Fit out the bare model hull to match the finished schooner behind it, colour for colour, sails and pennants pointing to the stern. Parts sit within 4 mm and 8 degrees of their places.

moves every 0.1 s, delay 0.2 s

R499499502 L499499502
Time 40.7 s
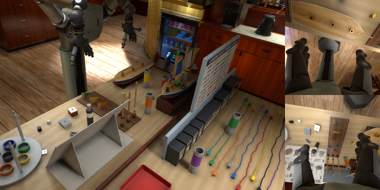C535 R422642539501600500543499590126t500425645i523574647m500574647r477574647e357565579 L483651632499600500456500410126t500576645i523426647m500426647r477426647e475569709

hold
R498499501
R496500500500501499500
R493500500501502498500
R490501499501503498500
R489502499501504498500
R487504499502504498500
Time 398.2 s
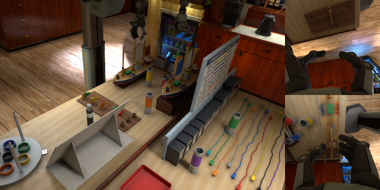C535 R502641640500600500420500560034t500473645i523525646m500525646r477525647e456536592 L586644702500600499444500583032t500526629i523397629m500476631r477397629e550546763

hold
B500501500
B504508500
B510521500
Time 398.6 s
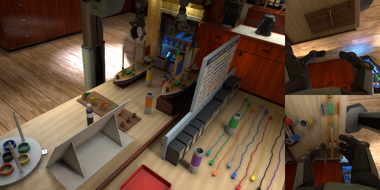C535 R502641640500600500420500560034t500473645i523525646m500525646r477525647e456536592 L586644702500600499444500583032t500526629i523397629m500476631r477397629e550546763

B516535500
R505500504 B521545500
B522547500
B521544500
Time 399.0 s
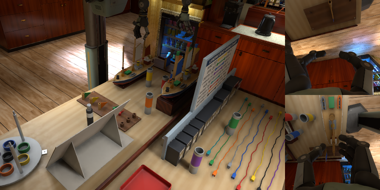C535 R508641643501600501420500560034t500473645i523525646m500525646r477525647e463536597 L592643705500600500444500583032t500526629i523397629m500476631r477397629e558546768

B516535500
B510521500
hold
hold
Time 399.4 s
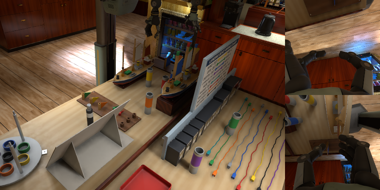C535 R530642659499600500420500560034t500473645i523525646m500525646r477525647e480536608 L614646721499600499444500583032t500526629i523397629m500476631r477397629e575546780

hold
hold
hold
hold
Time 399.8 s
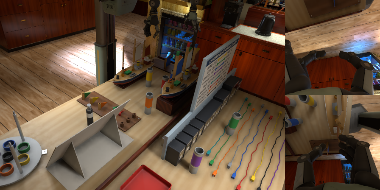C535 R527641656501600500420500560034t500473645i523525646m500525646r477525647e481536609 L610643718500600500444500583032t500526629i523397629m500476631r477397629e576546781

hold
hold
hold
hold
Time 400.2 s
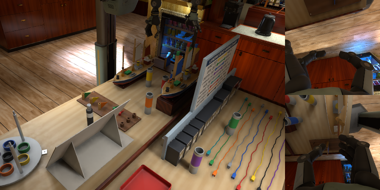C535 R529642658500600500420500560034t500473645i523525646m500525646r477525647e482536609 L613645720499600499444500583032t500526629i523397629m500476631r477397629e577546781

R507508506
R518518513
R526525518
R529528520
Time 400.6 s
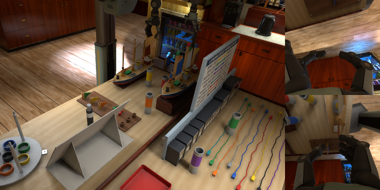C535 R530644659500600500420500560034t500473645i523525646m500525646r477525647e484537610 L612644719500600499444500583032t500526629i523397629m500476631r477397629e577546781

R529530521
R529531521
R529531521e531523529
R529531521
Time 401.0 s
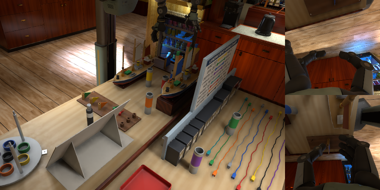C535 R544657668500600500420500560034t500473645i523525646m500525646r477525647e498546619 L613644720499600499444500583032t500526629i523397629m500476631r477397629e577546781

R529530521
R529530520
R527531518
R523531517
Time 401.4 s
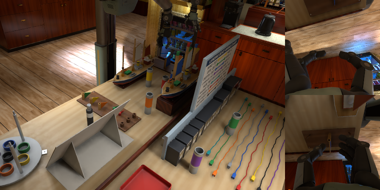C535 R557671678500600500420500560034t500473645i523525646m500525646r477525647e511557632 L612644720500600499444500583032t500526629i523397629m500476631r477397629e576546781

R516527512
R509522507
R502512502
hold
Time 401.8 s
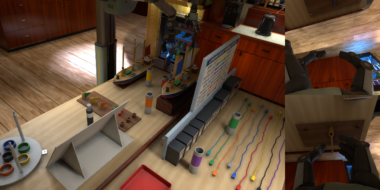C535 R567684684500600500420500560034t500473645i523525646m500525646r477525647e518569644 L612644720500600499444500583032t500526629i523397629m500476631r477397629e576546781

hold
R499499500
hold
R498501500
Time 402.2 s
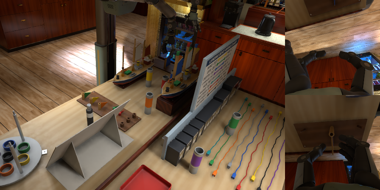C535 R567686684500600500420500560034t500473645i523525646m500525646r477525647e518571645 L612644720500600499444500583032t500526629i523397629m500476631r477397629e576546781

R497509498
R496517497
R496522498
R498523498e500525502
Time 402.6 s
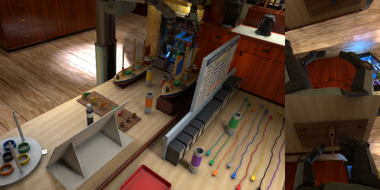C535 R567689684500600500420500560034t500473645i523525646m500525646r477525647e518572646 L612644720500600499444500583032t500526629i523397629m500476631r477397629e577546781

R498520499e499527500
R498515499500501500500
R499507500 L498499500
hold
